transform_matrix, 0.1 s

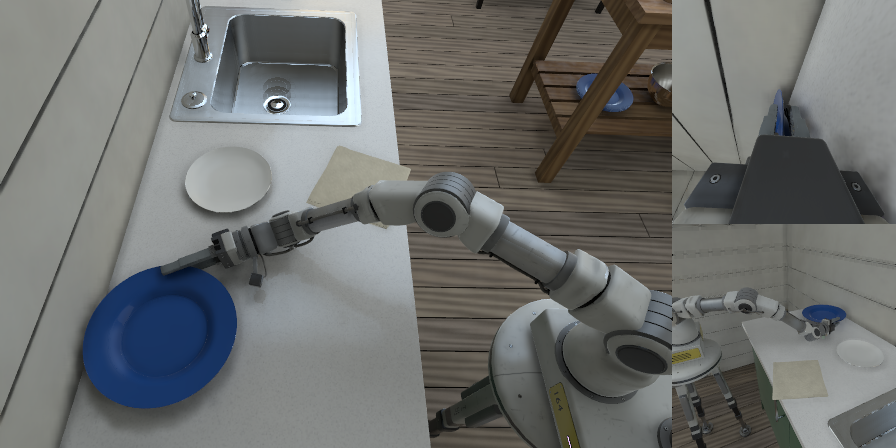R 819 -172 39, 92 37 -10, -5 -14 -99, 19. Camera 528 239 835, -4 -56 -83, -100 0 4
matrix: 0.381 -0.052 0.923 0.819 -0.918 -0.137 0.372 -0.172 0.107 -0.989 -0.100 0.039; gripper: 0.019

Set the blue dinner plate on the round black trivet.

matrix: 0.383 -0.064 0.922 0.819 -0.918 -0.138 0.372 -0.172 0.103 -0.988 -0.112 0.040
